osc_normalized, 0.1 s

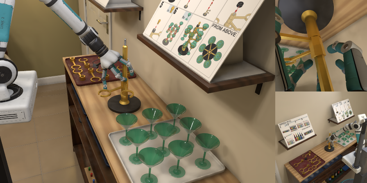R 573 127 1022, 63 -16 -76, 78 5 63, 119, tips 0 -113 132, 31 -7 145, 26 36 146, -28 35 146, -30 -5 146. Base. Camera 351 -1014 1587, 21 85 -49, 97 -23 4

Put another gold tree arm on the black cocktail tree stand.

[-0.051, 0.003, 0.034, 0.000, 0.000, 0.000, -0.60, 0.000, -0.007, -0.004, 0.000, 0.000, 0.000, 0.000, 0.000, 0.000, 0.002, 0.007, 0.006, 0.000, 0.000, 0.000, 0.000, 0.000, 0.000]
